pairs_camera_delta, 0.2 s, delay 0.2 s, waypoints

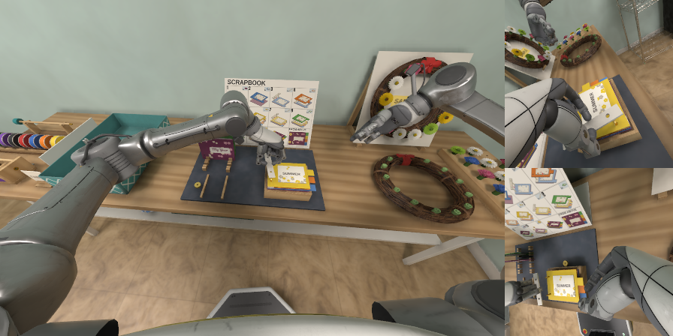R 329 -99 535, -83 55 -2, 5 12 99, 4, tips 16 36 134, 17 66 135, 7 47 80, -11 44 71. L 61 -14 605, 0 72 70, -100 7 -7, 7, tips 17 -34 122, 19 -66 124, 7 -48 68, -11 -46 60. Base. Head -3 48. Camera 568, 0 -67 -75

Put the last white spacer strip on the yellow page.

R: position x=+0 y=+0 z=-1 rotation rx=+0.2 ry=+0.1 rz=-0.1 grip=+1 thumb thumb_x=+0 thumb_y=+0 thumb_z=+0 index index_x=+1 index_y=+0 index_z=+0 middle middle_x=+0 middle_y=+0 middle_z=+0 ring ring_x=+0 ring_y=+0 ring_z=-1 | L: position x=+10 y=+11 z=+9 rotation rx=-0.7 ry=+7.5 rz=+7.6 grip=-7 thumb thumb_x=+1 thumb_y=-9 thumb_z=-3 index index_x=+1 index_y=+6 index_z=-2 middle middle_x=+0 middle_y=+0 middle_z=+0 ring ring_x=+0 ring_y=+0 ring_z=+0 | base forward=+0 left=+0 turn_left=+0.0 | head pan=+0.2 tilt=-0.1
